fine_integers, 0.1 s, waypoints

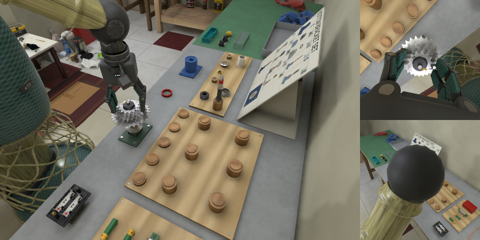R 620 -99 127, -1 0 -100, -98 -22 1, 70. Camera 838 -535 546, -10 68 -73, 99 14 -1
62038,-9936,12679,24481,-19631,-170,6981

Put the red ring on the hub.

62228,-9488,14282,24493,-19650,-175,6979
